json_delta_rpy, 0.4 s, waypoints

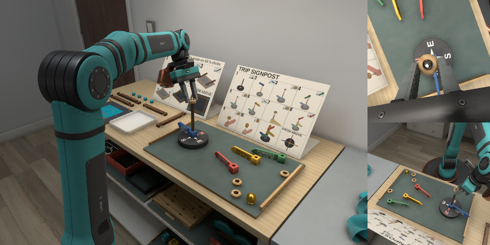R 594 291 209, 1 -38 -92, -100 -4 0, 31. Camera 39 -519 624, 47 75 -47, 83 -55 -3

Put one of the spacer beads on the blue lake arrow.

{"arm": {"position": {"x": -0.7, "y": 0.4, "z": -66.0}, "grip": 0.18}}
